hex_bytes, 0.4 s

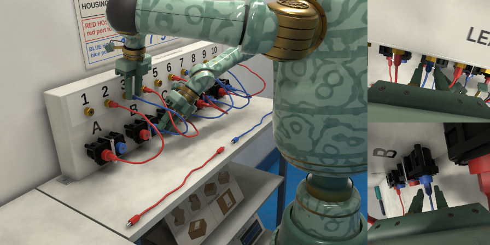R -95 472 1058, -64 72 -27, 46 64 61, 27. L -180 342 1042, -15 98 11, 60 0 80, 27. Base. Camera 554, -3 40 92, 100 6 0

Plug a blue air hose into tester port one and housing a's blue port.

8147E25D8800800800C057FD7FE68F800800800C02800800800
